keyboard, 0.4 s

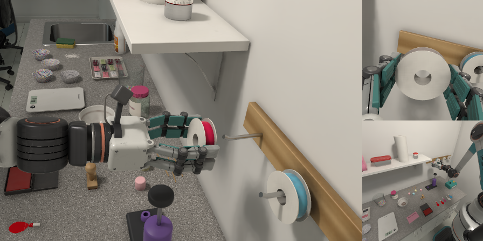R 62 347 439, 95 12 28, 29 0 -96, 77. Camera 738, 5 57 82, 100 -9 0

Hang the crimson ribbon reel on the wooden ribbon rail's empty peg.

> d37 r1 w10 l1 x2
